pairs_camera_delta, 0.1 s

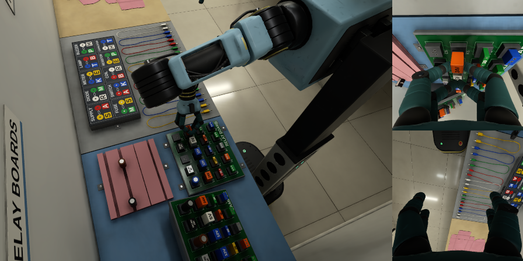R 63 -499 900, -9 52 85, -83 43 -35, 112, tips 19 -66 131, 19 66 131, -19 66 131, -19 -66 131. L -22 -1 952, 6 87 49, 93 -22 29, 13, tips 18 14 129, 19 -15 131, -19 -5 127, -19 4 126. Base. Camera 1684, 10 -52 -85

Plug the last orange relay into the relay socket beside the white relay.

R: position x=-1 y=+0 z=+0 | L: position x=-1 y=+6 z=+7 rotation rx=-0.1 ry=+0.1 rz=+0.0 grip=-13 thumb thumb_x=+0 thumb_y=-32 thumb_z=-21 index index_x=+0 index_y=+48 index_z=-42 middle middle_x=+0 middle_y=+35 middle_z=-33 ring ring_x=+0 ring_y=-35 ring_z=-32 | base forward=+0 left=+0 turn_left=+0.0
